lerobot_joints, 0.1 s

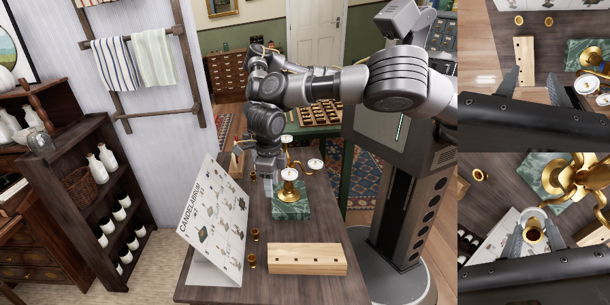R joints 119 24 -114 106 -71 24 139, 505 -180 232, -3 2 -100, -53 85 3, 38. L joints 125 0 -121 72 -71 43 -61, 582 68 310, -1 -1 -100, -66 -75 1, 49. Torso joints 660. Base. Camera 820 581 780, -21 -83 -51, -93 33 -15
{"right_j1.pos": 119.1, "right_j2.pos": 23.7, "right_j3.pos": -114.0, "right_j4.pos": 106.0, "right_j5.pos": -70.9, "right_j6.pos": 24.0, "right_j7.pos": 138.7, "right_grip.pos": 34, "left_j1.pos": 124.8, "left_j2.pos": 0.1, "left_j3.pos": -121.1, "left_j4.pos": 72.4, "left_j5.pos": -71.2, "left_j6.pos": 42.9, "left_j7.pos": -61.3, "left_grip.pos": 44, "t1.pos": 659.9, "forward.pos": 0.0, "left.pos": 0.0, "turn_left.pos": 0.0}

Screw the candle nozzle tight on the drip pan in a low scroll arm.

{"right_j1.pos": 121.0, "right_j2.pos": 22.8, "right_j3.pos": -117.2, "right_j4.pos": 105.9, "right_j5.pos": -67.8, "right_j6.pos": 25.5, "right_j7.pos": 107.6, "right_grip.pos": 34, "left_j1.pos": 124.9, "left_j2.pos": 0.1, "left_j3.pos": -121.1, "left_j4.pos": 72.3, "left_j5.pos": -71.3, "left_j6.pos": 43.0, "left_j7.pos": -61.4, "left_grip.pos": 44, "t1.pos": 658.6, "forward.pos": -0.1, "left.pos": 0.0, "turn_left.pos": 0.0}
